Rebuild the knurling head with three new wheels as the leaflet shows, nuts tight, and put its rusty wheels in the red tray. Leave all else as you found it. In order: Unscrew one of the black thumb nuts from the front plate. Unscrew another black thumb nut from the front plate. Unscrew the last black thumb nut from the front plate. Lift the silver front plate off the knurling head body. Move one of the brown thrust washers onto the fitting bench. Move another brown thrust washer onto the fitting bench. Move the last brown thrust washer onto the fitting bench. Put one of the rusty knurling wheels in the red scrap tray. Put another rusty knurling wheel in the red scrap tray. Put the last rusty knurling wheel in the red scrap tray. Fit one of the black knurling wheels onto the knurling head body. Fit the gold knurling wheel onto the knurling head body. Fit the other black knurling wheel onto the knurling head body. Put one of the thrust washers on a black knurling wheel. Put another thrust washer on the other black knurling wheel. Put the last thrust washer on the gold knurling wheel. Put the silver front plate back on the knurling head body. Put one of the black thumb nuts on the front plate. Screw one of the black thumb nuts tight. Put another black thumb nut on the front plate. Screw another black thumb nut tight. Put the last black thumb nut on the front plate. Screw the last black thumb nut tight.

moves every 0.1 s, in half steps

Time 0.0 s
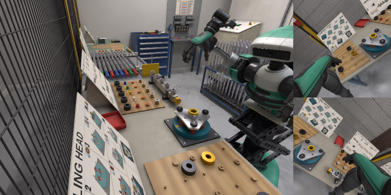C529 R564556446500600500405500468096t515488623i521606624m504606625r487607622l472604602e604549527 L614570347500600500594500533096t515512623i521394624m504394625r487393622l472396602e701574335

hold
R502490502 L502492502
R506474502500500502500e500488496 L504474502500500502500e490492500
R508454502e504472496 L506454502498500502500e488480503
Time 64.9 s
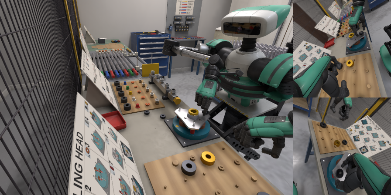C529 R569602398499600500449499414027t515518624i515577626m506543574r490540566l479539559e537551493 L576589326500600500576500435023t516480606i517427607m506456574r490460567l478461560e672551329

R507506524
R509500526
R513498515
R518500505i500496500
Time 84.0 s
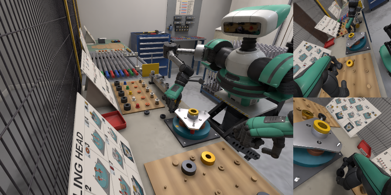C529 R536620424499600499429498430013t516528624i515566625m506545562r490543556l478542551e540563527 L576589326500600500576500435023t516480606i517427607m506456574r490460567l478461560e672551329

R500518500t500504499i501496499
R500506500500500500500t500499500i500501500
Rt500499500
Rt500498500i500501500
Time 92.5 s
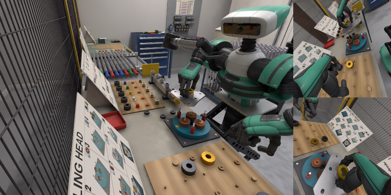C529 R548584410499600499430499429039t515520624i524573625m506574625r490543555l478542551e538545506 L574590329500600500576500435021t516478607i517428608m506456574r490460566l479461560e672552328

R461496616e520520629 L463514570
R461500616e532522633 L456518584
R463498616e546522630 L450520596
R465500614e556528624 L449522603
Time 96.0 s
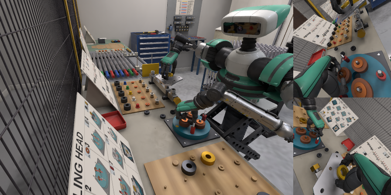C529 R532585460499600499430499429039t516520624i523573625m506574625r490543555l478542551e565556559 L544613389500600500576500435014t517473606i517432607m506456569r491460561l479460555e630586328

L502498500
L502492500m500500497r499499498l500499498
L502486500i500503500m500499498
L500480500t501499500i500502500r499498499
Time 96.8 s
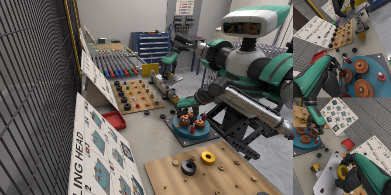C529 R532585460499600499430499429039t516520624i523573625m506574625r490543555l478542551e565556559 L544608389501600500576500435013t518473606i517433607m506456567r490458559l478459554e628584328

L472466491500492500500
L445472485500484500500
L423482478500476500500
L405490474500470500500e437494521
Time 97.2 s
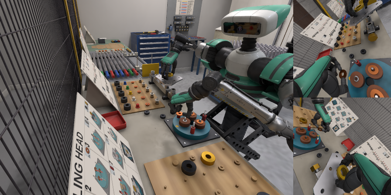C529 R532585460499600499430499429039t515520624i523573625m506574625r490543555l478542551e565556559 L534603386501600501582500443013t517473607i517433607m506456567r490458560l478460554e620584331

L403508473498464500500
L407530474498462502500t500497499i500503500m500500501
L425556479500462502500i500503499
L447580484500466502500m500499499r500500499
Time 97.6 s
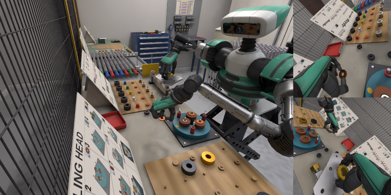C529 R532585460499600499430499429039t515520624i523573625m506574625r490543555l478542551e565557559 L517606381501600500592499462013t517473607i517433608m506456568r490458560l478460554e609585336

L469588489500470502500t501496498i501504498m500499498r500500498l501500499
L484582495498478502500r500499498
L494564498498486502500t500496498m500500498l500499499
L500546500r500499499l500499499
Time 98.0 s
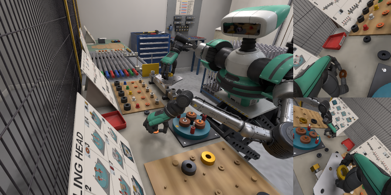C529 R532585460499600499430499429039t515520624i523573625m506574625r490543555l478542551e565557559 L511623380501600500598499480013t518473606i517433608m506455566r490458558l479459553e610591338

L502526500500496502500t500498499i500502499m500500499
L502512500t501500500i499500500m500500501r500501500l500501501
Lt500501500i500499500l500501501
Lt500502500i500498500
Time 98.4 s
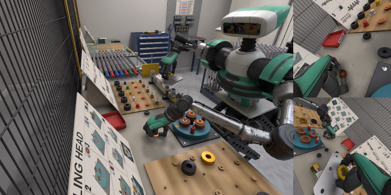C529 R532585460499600499430499429039t515520624i523573625m506574625r490543555l478542551e565557559 L511628380501600500598499482014t518473606i517433608m506456566r490458558l478459553e611592339

L500498500t499505500i499496500m500500502r500500502l501500501
Lt499507501i499494500m500501505r500502503l500500502
Lt499505500m500500506r500502503l500500503
Lm500500505r500502503l500500503
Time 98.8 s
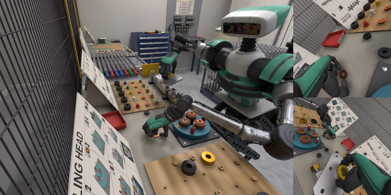C529 R532585460499600499430499429039t515520624i523573625m506574625r490543555l478542551e565557559 L511628380501600500598499482022t517479607i517428608m506456569r490460561l478460555e610592339

Lm500500503r500500502
Lm500500502r500500502l500500502
Lr500500502
Lm500500501r500500502
Lr500499502l501501502
hold
Ll501501501
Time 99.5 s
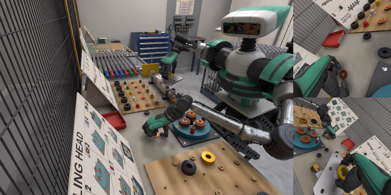C529 R532585460499600499430499429039t515520624i523573625m506574625r490543555l478542551e565557559 L511628380501600500598499482024t517480606i516426608m506456574r490460566l479461560e610592339

L502496500t500499500
L502480500500502500500t500497499i501503499m500500499r500500499l500500499
L502460500t500498500i500502500m500501500r499500500l500500499
L506436500500508500500t500498500i500502500m500500499r500500499
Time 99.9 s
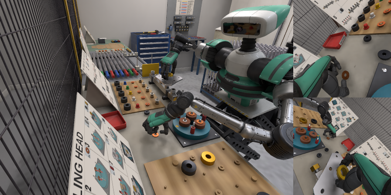C529 R532585460499600499430499429039t515520624i523573625m506574625r490543555l478542551e565557559 L511623380501600500598500481020t517478606i517428607m506457574r490460565l479461559e610591338

L512420501500514500500t500500501i500500501m500500501r500500501l500500501
L530410505500520500500e503462482
L552412508500524500500t500501500
L581434510500528498500
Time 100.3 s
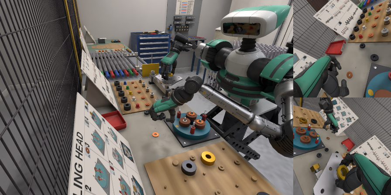C529 R532585460499600499430499429039t515520624i523573625m506574625r490543555l478542551e565557559 L518605381500600500594500467021t517478607i517428608m506456575r490460566l479461560e611584335

L601462511500532498500
L613486515500534498500
L615498515500532498500
L613504515500530498500
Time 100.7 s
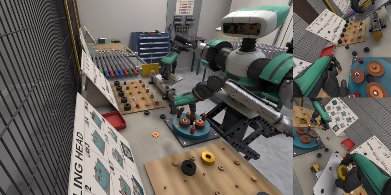C529 R532585460499600499430499429039t515520624i523573625m506574625r490543555l478542551e565557559 L540602383500600500585500448021t517478606i517428608m506456575r490460566l479461560e625582328

L609506515502528498500
L597510514502522498500
L581518512502516498500
L550526508500510498500
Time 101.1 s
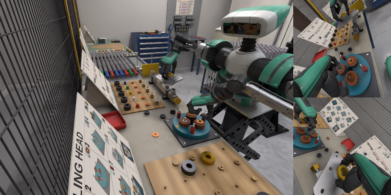C529 R532585460499600499430499429039t515520624i523573625m506574625r490543555l478542551e565557559 L558604385500600500577500436021t517478606i517428608m506456575r490460566l479461560e642578324

L526528505
L508520502502502498500
hold
hold
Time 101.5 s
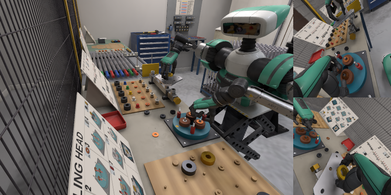C529 R532585460499600499430499429039t515520624i523573625m506574625r490543555l478542551e565557559 L560608386501600501576500435021t517478606i517428608m506456575r490460566l479461560e646577324

hold
L500512500
L498524500
L498528498
L500522498
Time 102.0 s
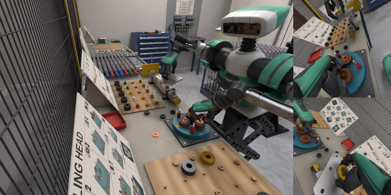C529 R532585460499600499430499429039t515520624i523573625m506574625r490543555l478542551e565557559 L559611386501600501576500435021t517478606i517428608m506456575r490460566l479461560e646578324

L502512500
L502504502
hold
Lt500497500i500503500
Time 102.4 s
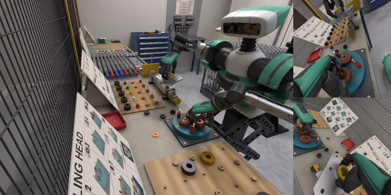C529 R532585460499600499430499429039t515520624i523573625m506574625r490543555l478542551e565557559 L559613386500600501576500435021t517478606i517429607m506456575r490460566l479461560e647578324

Lt501492500i501508500
Lt500496500i500501500m500500499l500500499
Lt500498499i500502499m500500497r500500498l500500498
Lt500498499i500502499r500500497l501500497
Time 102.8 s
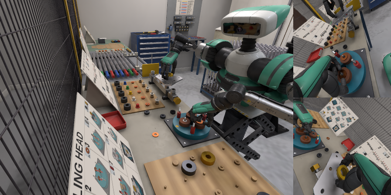C529 R532585460499600499430499429039t515520624i523573625m506574625r490543555l478542551e565557559 L559613386501600501576500435015t517474606i517432607m506456573r490460566l478461559e647578324

Lm500500497r500500497
Lt500497500i500503500m500500497r500500497l501499497
Lm500500497r500500497
Lm500500497r500500497l500500498
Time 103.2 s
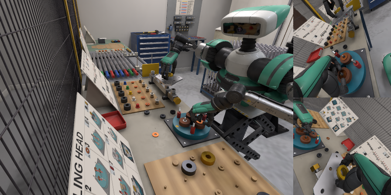C529 R532585460499600499430499429039t515520624i523573625m506574625r490543555l478542551e565557559 L559613386501600501576500435014t517473606i517433607m506456569r490460562l479460556e647578324

Lt501497499i501504499m500500497r500499498l500500498
L500498500t501496499m500500497r500499498
L500492500r500499498l500499498
L500486500m500499498
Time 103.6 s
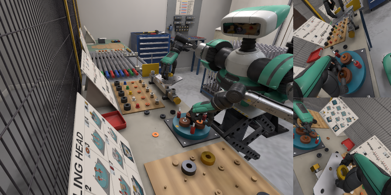C529 R532585460499600499430499429039t515520624i523573625m506574625r490543555l478542551e565557559 L559612385501600500576500435013t517473607i518434607m506456566r490459559l479459553e646578324

L502482500t500498499i500502499m500499499r499499499
L502480500m500500501r499499500l500500501e494490500
L502480500m500501502r500500501e494490500
L496474498e492494498
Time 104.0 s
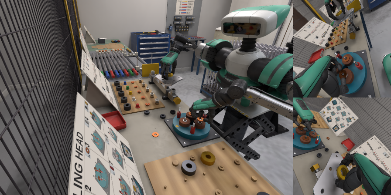C529 R532585460499600499430499429039t515520624i523573625m506574625r490543555l478542551e565557559 L559608385501600500576500435013t517473606i517433607m506456566r490459559l478459554e646576324

L488466495500498500500m500500502r500500501l501501501
L465464488500492500500
L437472479500488500500
L411482470500482500500
